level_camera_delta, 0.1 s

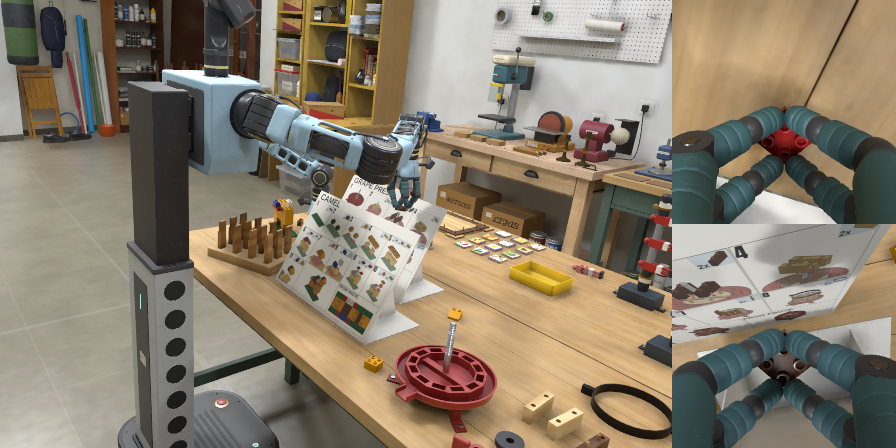R 224 452 1523, 1 100 0, 44 0 -90, 0, tips 20 -7 130, 19 8 130, -19 7 129, -19 -8 130. L -11 690 1845, 0 100 0, 50 0 86, 0, tips 19 8 130, 19 -8 130, -19 -8 130, -19 9 130. Base. Camera 1501, 2 33 94, 100 -7 0

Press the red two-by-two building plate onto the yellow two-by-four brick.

R500500500t499509496i500483491m500485492r500517491 L498434486500500500500t499493497i500512495m500511495r500489495 B500500500
